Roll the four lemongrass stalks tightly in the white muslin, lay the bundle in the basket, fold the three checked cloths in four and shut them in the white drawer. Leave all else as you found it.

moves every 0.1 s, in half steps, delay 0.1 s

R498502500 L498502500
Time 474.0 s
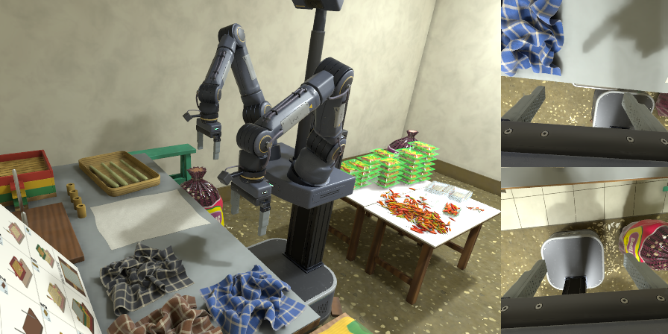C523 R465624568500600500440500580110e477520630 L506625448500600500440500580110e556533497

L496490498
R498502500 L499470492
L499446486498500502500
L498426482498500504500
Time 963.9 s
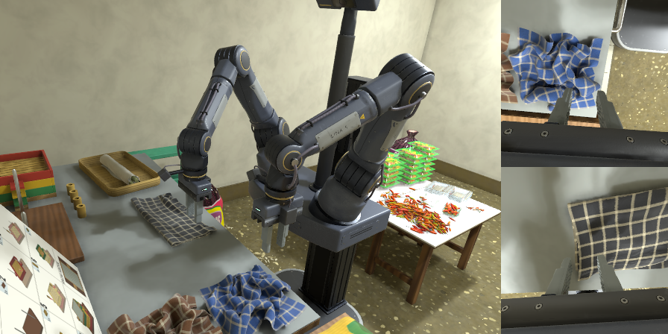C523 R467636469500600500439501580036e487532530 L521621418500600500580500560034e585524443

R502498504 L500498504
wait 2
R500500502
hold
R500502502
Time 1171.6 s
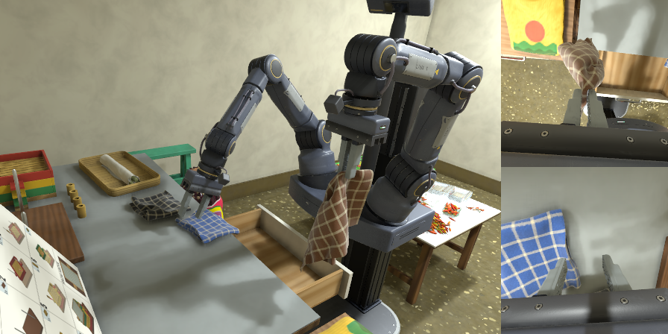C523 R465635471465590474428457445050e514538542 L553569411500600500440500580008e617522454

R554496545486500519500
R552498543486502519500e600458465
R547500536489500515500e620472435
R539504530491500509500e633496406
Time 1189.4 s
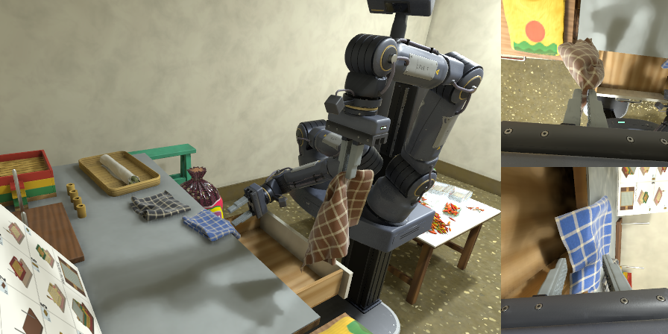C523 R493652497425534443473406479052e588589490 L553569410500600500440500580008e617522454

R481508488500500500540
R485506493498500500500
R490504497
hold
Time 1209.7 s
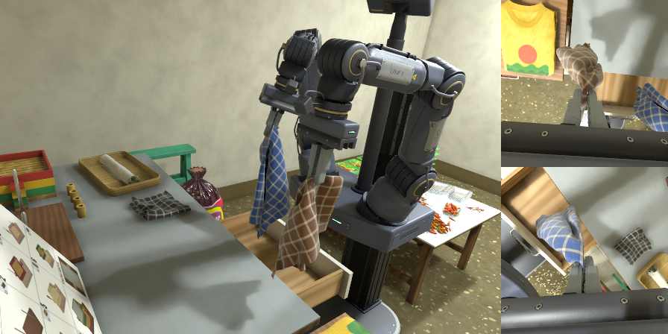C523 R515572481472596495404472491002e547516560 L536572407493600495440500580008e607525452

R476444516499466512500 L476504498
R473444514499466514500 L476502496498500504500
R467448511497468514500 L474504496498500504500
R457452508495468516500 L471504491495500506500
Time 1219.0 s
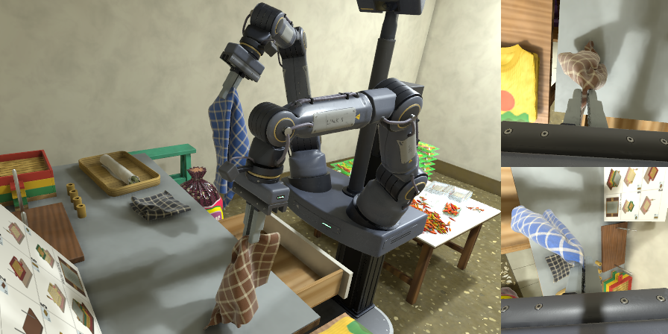C523 R484549477457585468432447449002e535516568 L507601394492599494440500580008e580537438

L524538518507500489500
L517522512505500492500
L509510507
hold
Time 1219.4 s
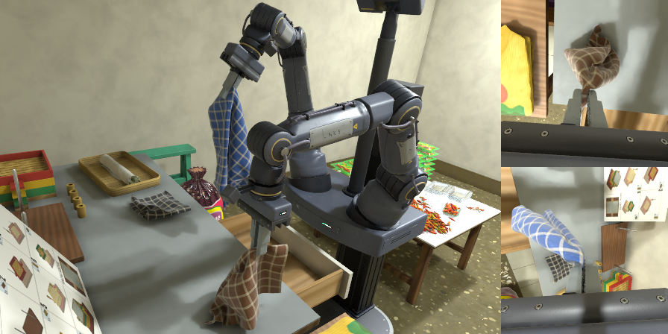C523 R484549477457585468432447449002e535516568 L512610398500600499439500580008e579538437

hold
hold
hold
hold
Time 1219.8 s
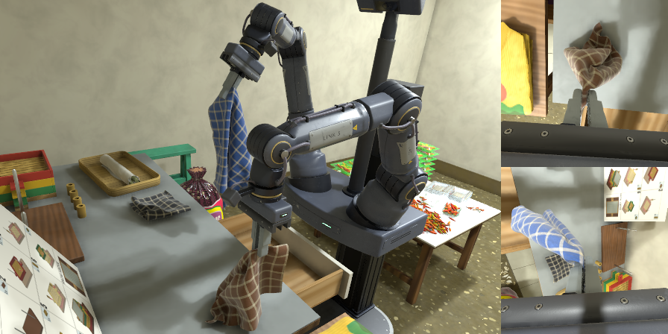C523 R484549477457585468432447449002e535516568 L512610398500600500439500580008e579538437

hold
hold
hold
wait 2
L498510496
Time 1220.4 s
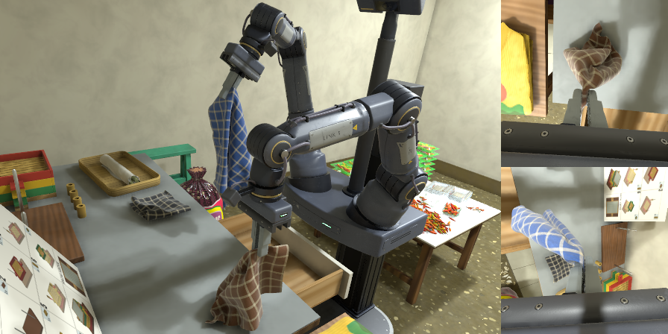C523 R484549477457585468432447449002e535516568 L512610398500600500439500580008e579538437

L495522488
L494538477
L493546471
L493548467
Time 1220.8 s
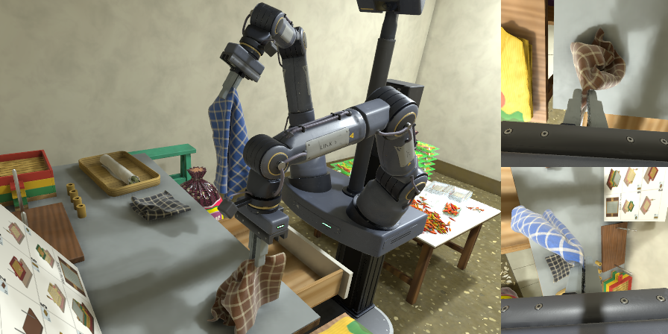C523 R484549477457585468432447449002e535516568 L511616395500600500440500580008e577541435

L493544469
L495542469
L495544469
L495546469500500502500
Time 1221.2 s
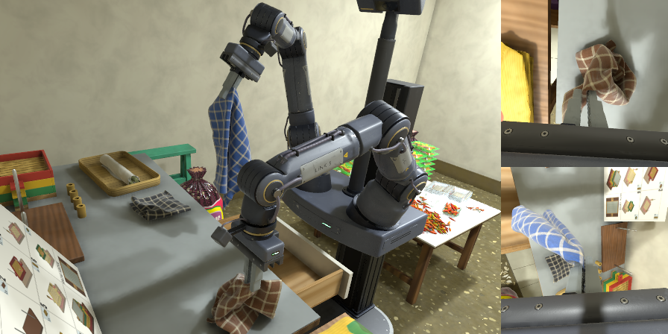C523 R484549477457585468432447449002e535516568 L509626388500600500439500580008e573548431

L495546469498500504500
L495546471495500506500
L496544476495500506500
L500534482495500506500
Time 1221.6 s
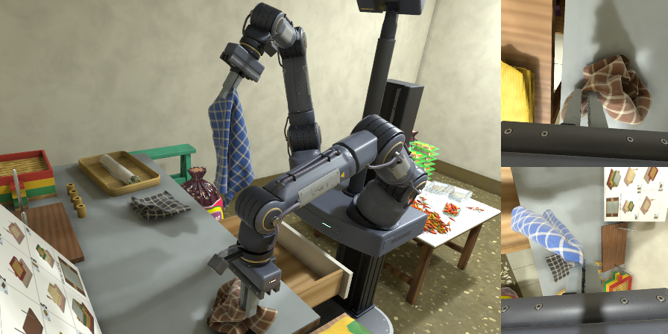C523 R484549477457585468432447449002e535516568 L508636381498600498440500580008e570555427

L501522488
L500508496
hold
hold
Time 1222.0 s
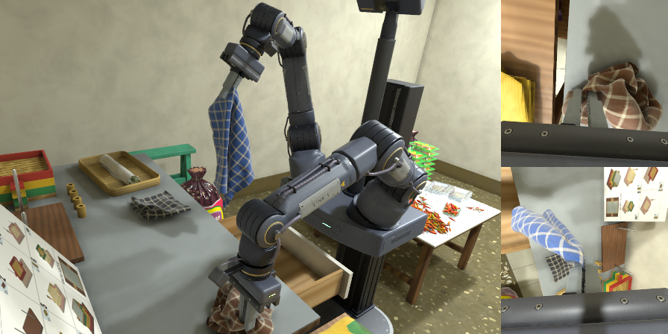C523 R484549477457585468432447449002e535516568 L507640379496600497440500580008e570557425

hold
L502498502500500500537
hold
hold
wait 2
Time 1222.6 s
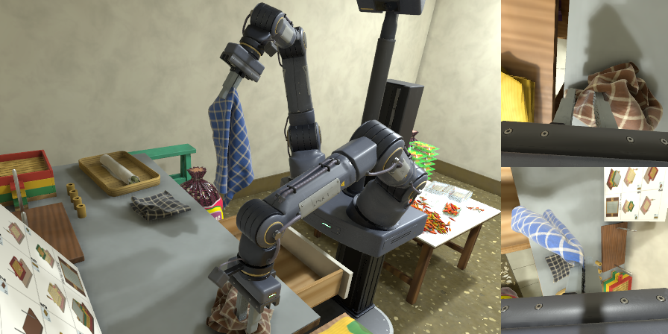C523 R484549477457585468432447449002e535516568 L508640379496600497440500580032e570557425

hold
hold
hold
L502480504500500498500
L505460509502500496500
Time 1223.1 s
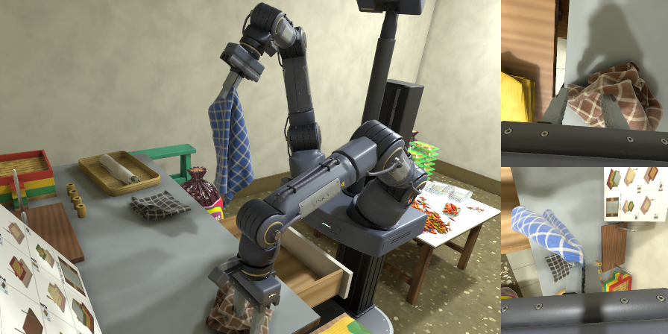C523 R484549477457585468432447449002e535516568 L508640379496600497440500580045e570557425

L506440517504500496500
L510430523504502496500
L513430535506508499500
L516436546508516503500
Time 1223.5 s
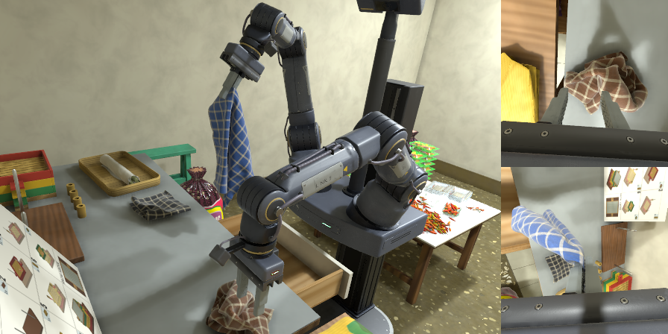C523 R484549477457585468432447449002e535516568 L509628382499600500440500580045e571553427

L519442556507522507500
L519446558507522509500
L521448560507522509500
L520448562509524507500
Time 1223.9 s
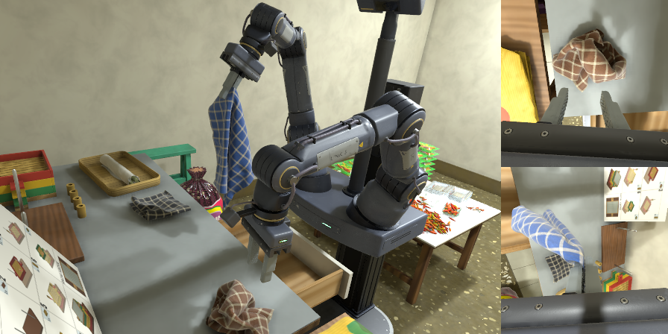C523 R484549477457585468432447449002e535516568 L512616394494600505453492588045e580542431

L519450560509522507500
L517452556507520507500
L514464543506516505500
L511474531504512504500
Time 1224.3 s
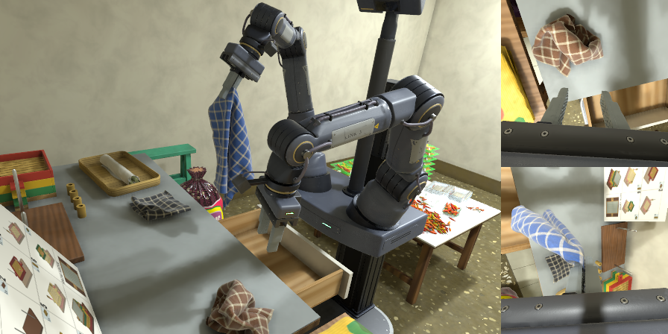C523 R484549477457585468432447449002e535516568 L516607404491599511466486593045e589534435

L507488515
hold
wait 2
R502498504496506498500 L500498504502502502500
R502498504495514493500 L501498508503506506500
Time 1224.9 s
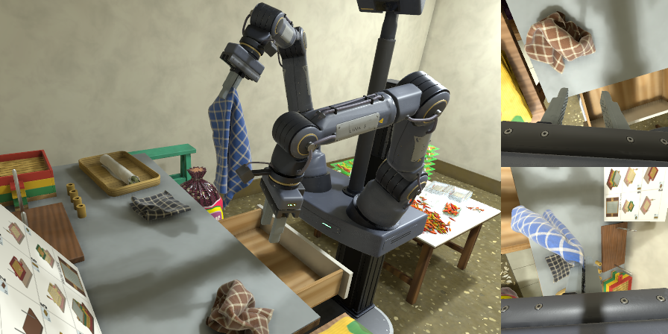C523 R484549477457585468432447449002e535516568 L517604408489599513471484594045e592532436

R503498506491522491500 L503498512505510509500
R503498506489528489500 L505498514507512511500
R503498506489530487500 L503498514507514513500
R503500506489530487500 L503496516507514513500
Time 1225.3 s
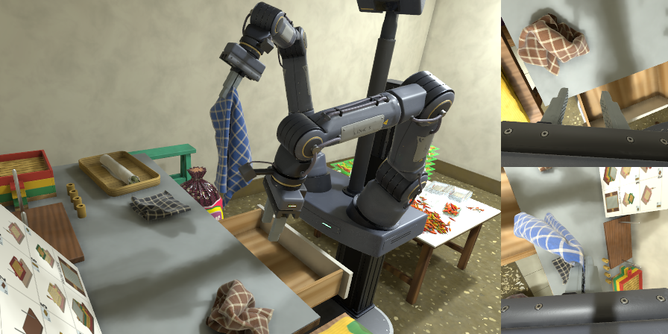C523 R484549478458585470423449463002e535516568 L517604410485597518479479595045e594532435

R501500506489532487500 L503496516507514511500
R503498506487530487500 L503496516509514511500
R503498506487530487500 L503498516509514513500
R503498508487532487500 L505498516507512513500
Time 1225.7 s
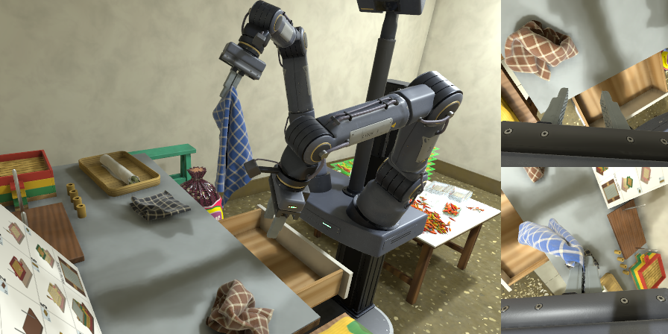C523 R484549479460587472412455485002e535516567 L517604413479595525490473596045e598531434

R503498506489532487500 L504496518507514513500
R503498506489532487500 L505496516507514513500
R501498506489530487500 L503496516507514513500
R501498508487530487500 L505498516507514513500
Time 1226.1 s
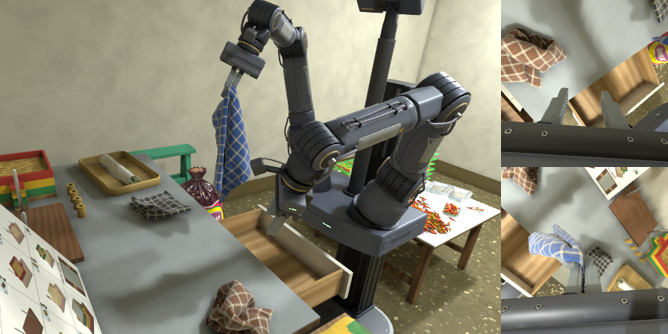C523 R485549480462588473408463509002e535516566 L518603416473591532503467594045e601531433

R503500506487530487500 L503498516507514511500
R503498506487532487500 L505496516509512511500
R501498506489532489500 L502496518507512513500
R501498506491532489500 L502498518507512515500
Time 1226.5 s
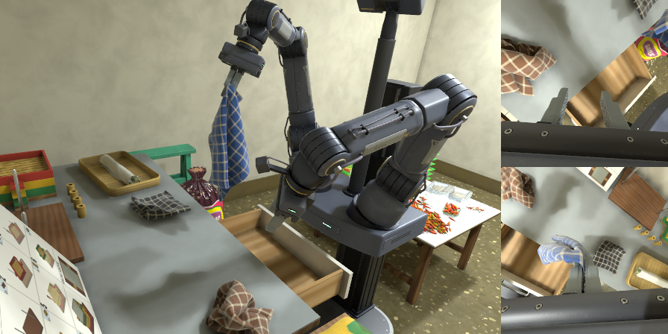C523 R485549481465590473409474533002e536516566 L518603419469586540515463592045e604532431

R504500504491530489500 L502498518507512515500
R502500504491532489500 L502498518505510516500
R502498504489532489500 L500496518505510516500
R502498504491532489500 L500496518505510516500
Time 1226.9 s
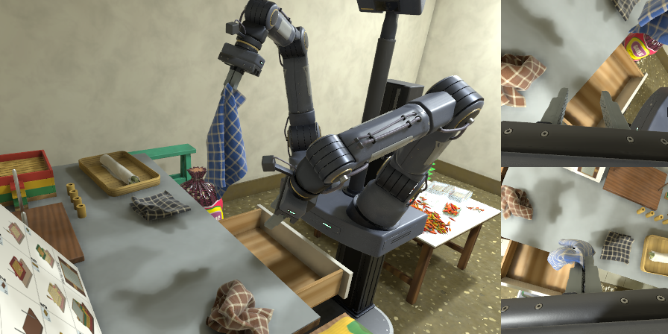C523 R485549481466591476418484554002e536516565 L518603423464581546526461588045e607532430

R502498504491532489500 L500498518505510516500
R502500504491534489500 L502498520506510517500
R501498506491534489500 L502498520506510517500
R502498504491532489500 L500498518505510514500
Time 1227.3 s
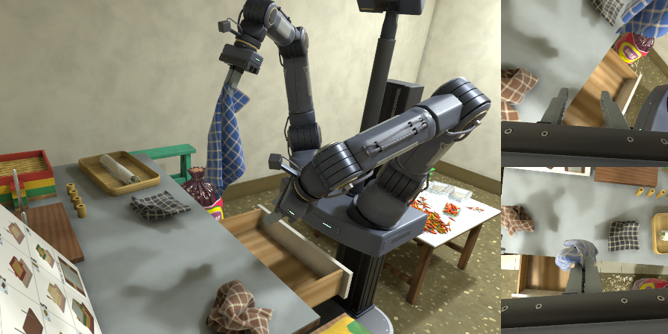C523 R485549482468592477432494573002e536516564 L518603427458574552537462585045e610533429

R502498504491532489500 L500498518505510514500
R502500504491532489500 L502498518505510516500
R502498504491532489500 L504498520505510516500
R502498504491532489500 L502496518505510516500
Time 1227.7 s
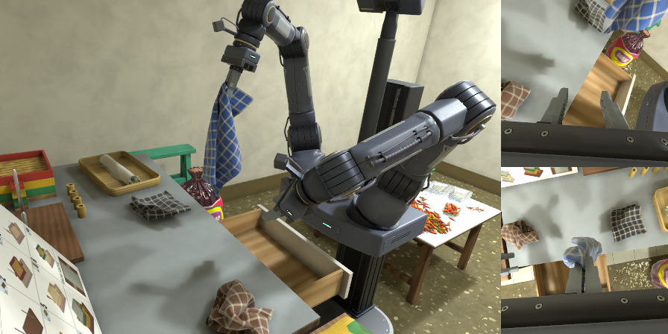C523 R485549482470593479451504587002e536516563 L518603430454568558547464580045e612534427

R502498504491532489500 L500496520506510517500
R502500504491534489500 L502498518506510517500
R502500504491532491500 L502498518505510516500
R503498506493532491500 L502498518503508516500
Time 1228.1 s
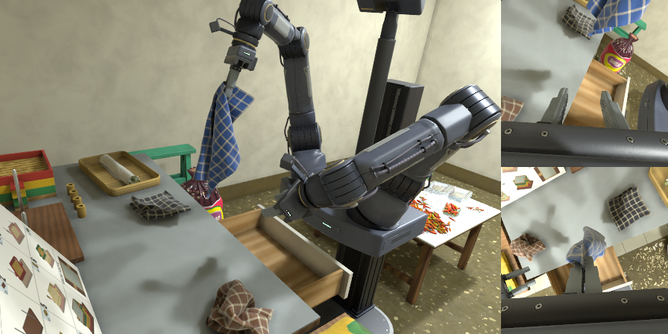C523 R485549483472594480473513596002e536516562 L519602434451559564557467575045e613536425

R503498506493532491500 L502498520503506516500
R502498504493534491500 L504498518504506518500
R502500504493534491500 L502498518504506518500
R503500506493534491500 L502498518504506518500
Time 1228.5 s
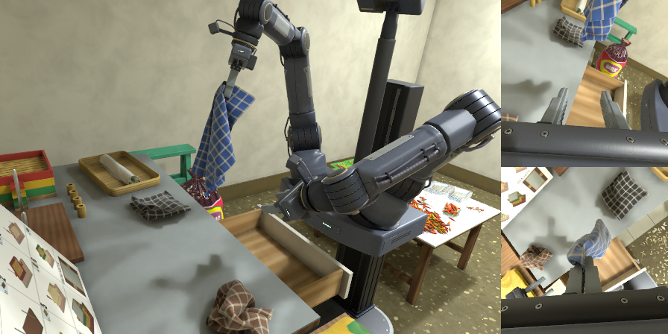C523 R485549483474595481498519598002e536516561 L519602437447551568565473571045e616538424

R503498508493534491500 L502498520502506518500
R501498506493534491500 L504498518502504518500
R502498504493534491500 L504498518502504518500
R504500504493534493500 L504498518504506518500
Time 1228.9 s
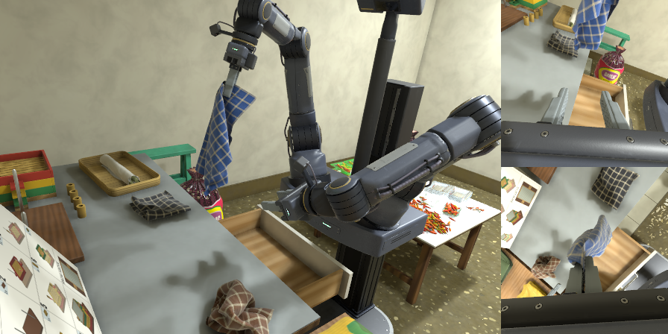C523 R486549484475595482523524594002e537516560 L519602441444543571571480568045e618540421

R503498506495532493500 L502498518504506518500
R501498506495532491500 L504498518502506518500
R502498504493532491500 L504498518502506518500e512524481
R504500504493534491500 L504498518502506518500
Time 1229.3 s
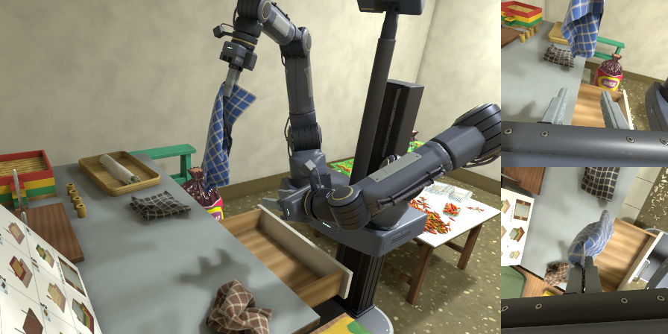C523 R486549485477596484546525585002e537516559 L520602444442533574576489565045e620543418

R504500504493534491500 L504498518504506518500
R501498506495530491500 L502496518502504518500
R501498506494522495500 L503498512503502512500
R502500504496516498500 L503498510501502508500
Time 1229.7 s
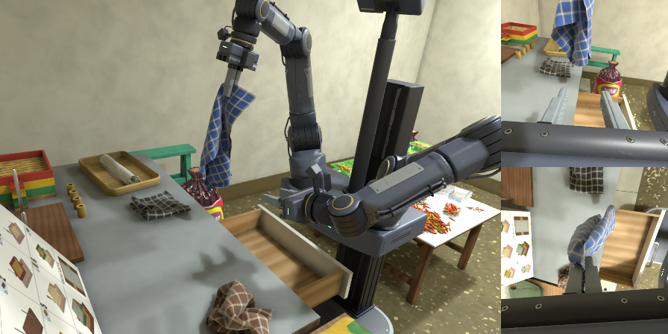C523 R486549485479597485566526570002e537516559 L520602448441524577579498561045e622548415

R502500504498508498500
R502498502
hold
hold
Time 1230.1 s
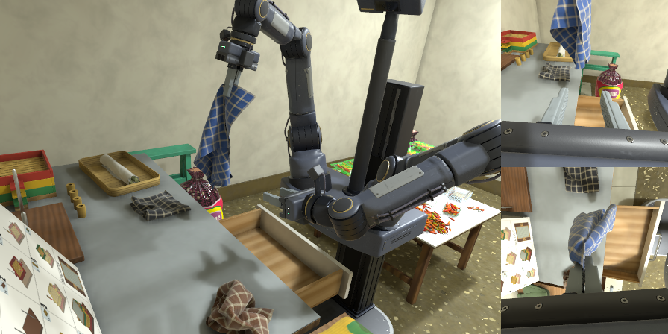C523 R486549485480597484571526565002e537516559 L521602449441521578579500561045e622549414

hold
hold
hold
hold
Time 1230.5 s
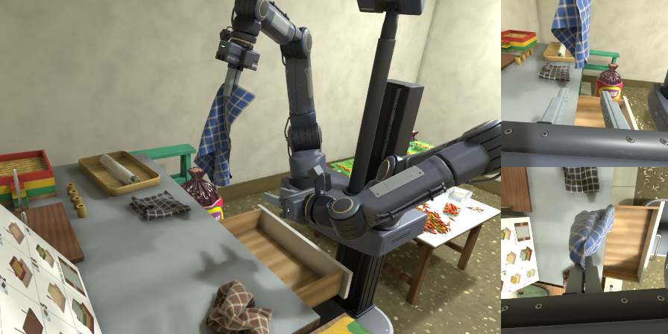C523 R486549485480597485571526565002e537516559 L521602449441521578579500561045e622549414

hold
hold
hold
hold
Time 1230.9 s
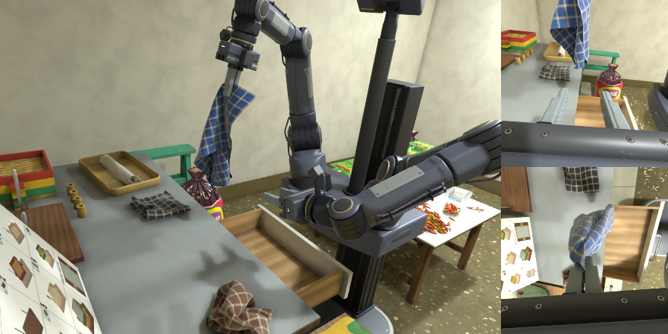C523 R486549485480597484571526565002e537516559 L521602449441521578579500561045e622549414

hold
hold
hold
hold
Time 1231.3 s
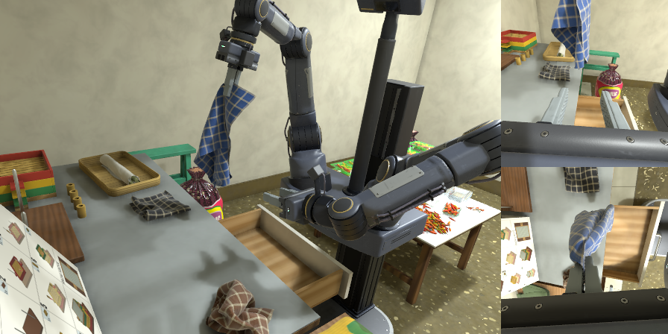C523 R486549485479597484571526565002e537516559 L521602449441521578579500561045e622549414

hold
hold
hold
hold
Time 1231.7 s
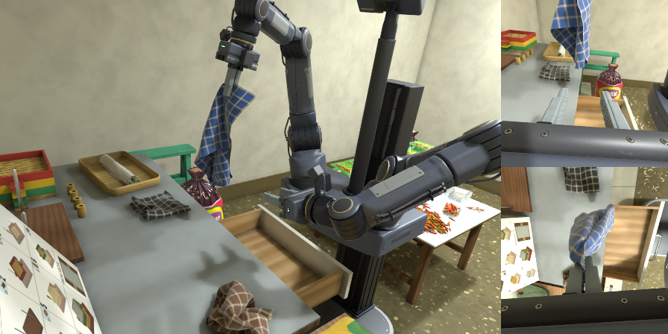C523 R486549485479597484571526565002e537516559 L521602449441521578579500561045e622549414

hold
L501484512498494502485
L502468522496486504500
L505452535492478503500
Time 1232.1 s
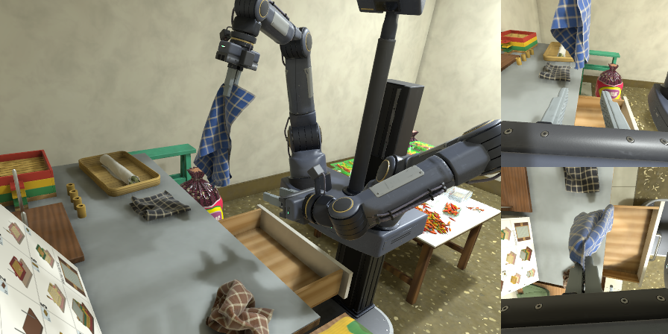C523 R486549485480597485571526565002e537516559 L521601449439521577579501562045e623548415

L504442541490472503500
L504436543488470503500
L506434543488468505500
L506436543489470505500
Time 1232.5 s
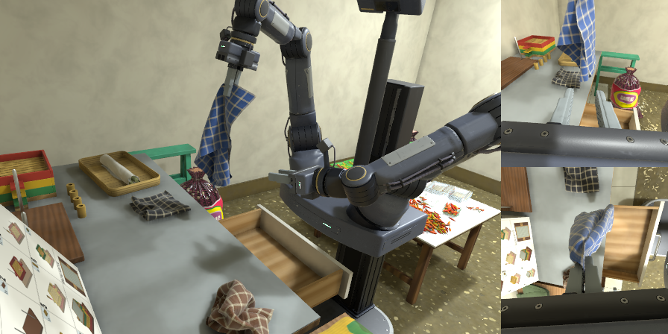C523 R487549485480597485571525565002e537516559 L521589456426524563566507575030e631535428

L506438541489470505500
L505448537492474503500
L503452534492476503500e474444698
L503450532492476503500e485474685
